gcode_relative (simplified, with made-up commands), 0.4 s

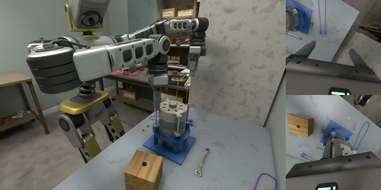R 432 -100 192, 0 0 -100, -53 85 0, 9. L 518 194 259, 0 0 -100, 0 100 0, 110. Base. Camera 592 -540 426, -41 83 -39, 90 43 -2

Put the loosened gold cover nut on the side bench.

T1 G91 G1 X0.0 Y0.0 Z3.5 A0.1 B-0.1 C19.4 S0.0
